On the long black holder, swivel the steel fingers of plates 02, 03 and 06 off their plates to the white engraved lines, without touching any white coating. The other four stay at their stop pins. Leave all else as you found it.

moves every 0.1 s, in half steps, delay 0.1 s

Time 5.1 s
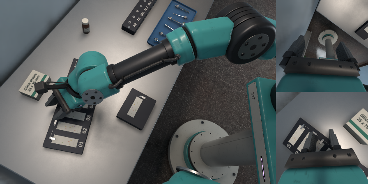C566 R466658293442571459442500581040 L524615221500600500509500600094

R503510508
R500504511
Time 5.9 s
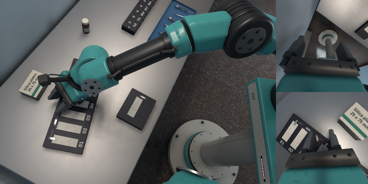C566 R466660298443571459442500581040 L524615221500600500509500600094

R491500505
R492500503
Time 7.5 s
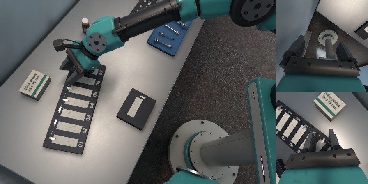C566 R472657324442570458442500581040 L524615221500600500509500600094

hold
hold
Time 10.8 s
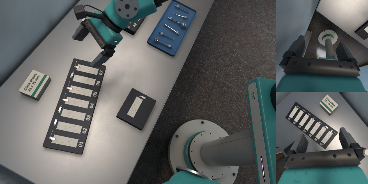C566 R488631331443571459442500582094 L524615221500600500509500600094

hold
hold
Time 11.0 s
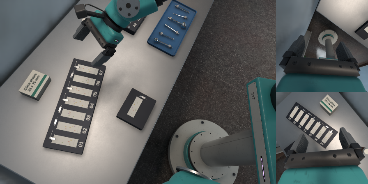C566 R488631331443571459442500582094 L524615221500600500509500600094

hold
hold
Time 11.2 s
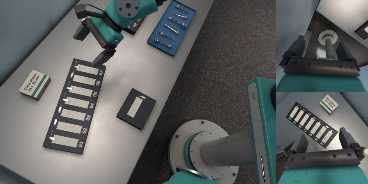C566 R488631331443571459442500581094 L524615221500600500509500600094

hold
hold
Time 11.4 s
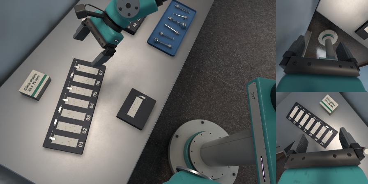C566 R488631331443571459442501581094 L524615221500600500509500600094

hold
hold
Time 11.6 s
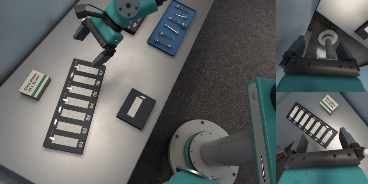C566 R488631331443571459442501581094 L524615221500600500509500600094

hold
hold
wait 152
done
